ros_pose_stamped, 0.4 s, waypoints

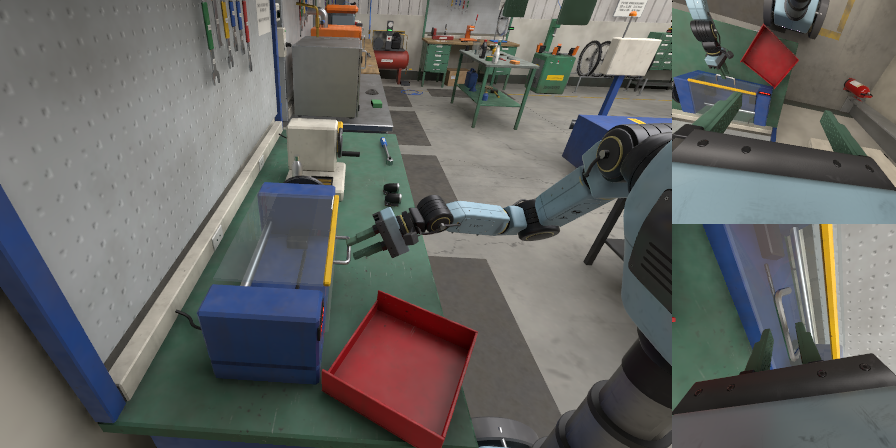R 498 -321 155, 89 15 -44, 45 -1 89, 32. L 356 -18 671, 0 0 -100, 0 100 0, 110. Camera 519 355 673, 3 -83 -55, -100 -6 2
right_pose: {position: {x: 0.4981, y: -0.3206, z: 0.1551}, orientation: {x: 0.576, y: 0.624, z: 0.417, w: 0.325}}
right_gripper: {position: 0.0322}
left_pose: {position: {x: 0.3565, y: -0.0183, z: 0.6706}, orientation: {x: 0.000, y: 1.000, z: 0.000, w: 0.001}}
left_gripper: {position: 0.1100}

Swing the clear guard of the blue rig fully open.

right_pose: {position: {x: 0.5180, y: -0.3174, z: 0.1451}, orientation: {x: 0.575, y: 0.624, z: 0.417, w: 0.325}}
left_pose: {position: {x: 0.3564, y: -0.0184, z: 0.6706}, orientation: {x: 0.000, y: 1.000, z: -0.001, w: 0.001}}
